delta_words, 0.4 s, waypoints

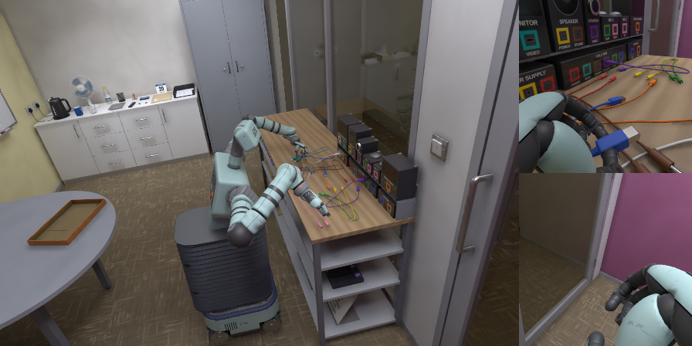R 152 769 1004, 51 85 14, 27 0 -96, 15, tips 14 20 90, 14 59 92, 6 36 62. L 133 956 1821, -21 71 -67, -90 12 41, 3, tips 14 -30 91, 15 -53 93, 5 -38 53. Base. Camera 1013, -7 49 87, 99 13 0

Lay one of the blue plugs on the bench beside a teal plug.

R right 0t500499500i500500500m500500500 L left 64 down 16 away 66 tipaway 7 cw 28 close 3t506471473i509532469m500500500 B500500500
